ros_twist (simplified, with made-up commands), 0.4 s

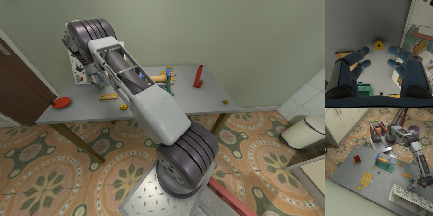R 1026 -112 43, -13 -12 -98, 68 -74 0, 42, tips 19 -29 146, 18 29 146, -18 29 147, -18 -29 147. Base. Head -51 47. Camera 292 128 480, 43 -53 -73, -78 -62 0

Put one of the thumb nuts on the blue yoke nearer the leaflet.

twist: {linear: {x: -0.001, y: -0.001, z: -0.017}, angular: {x: 0.00, y: 0.00, z: -0.09}}
gripper: {position: 0.038}
thumb: {thumb_x: 0.000, thumb_y: 0.008, thumb_z: 0.000}
index: {index_x: 0.000, index_y: -0.008, index_z: 0.000}
middle: {middle_x: 0.000, middle_y: -0.010, middle_z: 0.000}
ring: {ring_x: 0.000, ring_y: 0.006, ring_z: 0.000}
cmd_vel: {linear: {x: 0.000, y: 0.000}, angular: {z: 0.000}}
head: {pan: 0.00, tilt: 0.00}
